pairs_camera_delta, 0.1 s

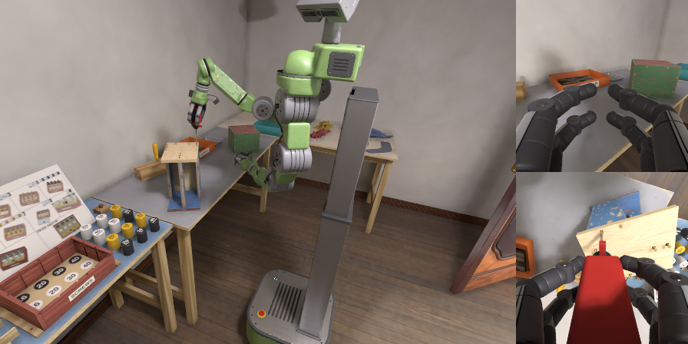R -305 -253 1282, -30 83 47, -10 47 -88, 34, tips 19 -24 145, 18 26 145, -18 24 145, -18 -24 145. L -104 -87 1521, -49 -43 76, 87 -19 45, 11, tips 18 14 147, 18 -14 146, -18 -14 147, -18 13 146. Base. Camera 1620, 5 -88 -47

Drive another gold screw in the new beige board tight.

R: position x=-2 y=+19 z=+11 rotation rx=-0.2 ry=+0.7 rz=-1.1 grip=-15 thumb thumb_x=-1 thumb_y=+37 thumb_z=-19 index index_x=+0 index_y=-53 index_z=-34 middle middle_x=+0 middle_y=-52 middle_z=-34 ring ring_x=+0 ring_y=+51 ring_z=-33 | L: position x=-2 y=+0 z=+1 rotation rx=-0.1 ry=+0.1 rz=-0.1 grip=+1 thumb thumb_x=+0 thumb_y=+0 thumb_z=+0 index index_x=+0 index_y=+0 index_z=+0 middle middle_x=+0 middle_y=+0 middle_z=+0 ring ring_x=+0 ring_y=+0 ring_z=+0 | base forward=+0 left=+0 turn_left=+0.0
